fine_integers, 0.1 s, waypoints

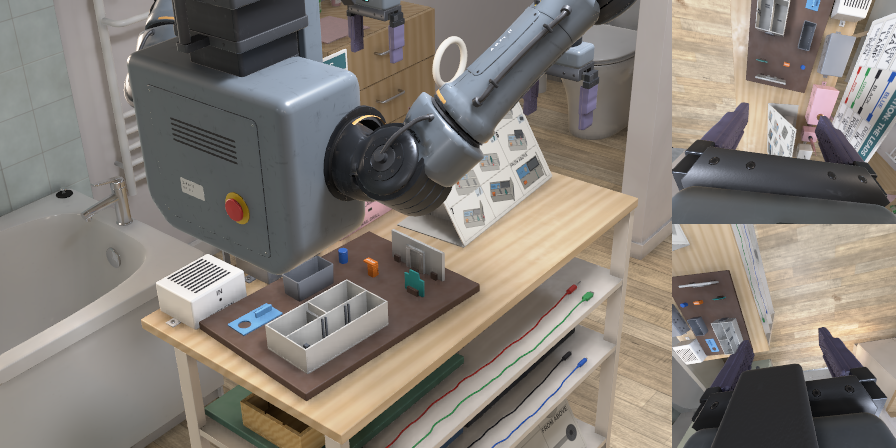R 485 -207 529, 0 0 -100, 0 -100 0, 94. L 549 239 529, 0 0 -100, 5 100 0, 94. Base. Camera -851 -981 1203, 62 61 -50, 67 -74 -6
48531,-20739,52870,31411,-12,-3,9400,54899,23859,52857,-712,-31402,-15,9400,0,0,0

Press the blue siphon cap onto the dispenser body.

48519,-20738,52911,31411,-12,-6,9400,54737,24273,50841,-1843,-31366,3,5400,-3,7,1
